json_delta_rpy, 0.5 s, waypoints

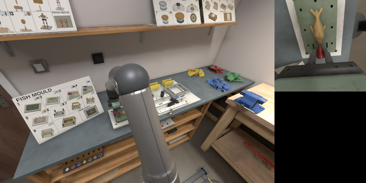R 554 31 930, 0 0 -100, -100 1 0, 26. Base. Camera 12 114 1510, 73 -33 -60, -41 -91 0

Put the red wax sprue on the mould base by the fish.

{"arm": {"position": {"x": -0.7, "y": -1.3, "z": -13.6}, "rotation": {"roll": 0.5, "pitch": -0.2, "yaw": 0.5}, "grip": 0.00}}
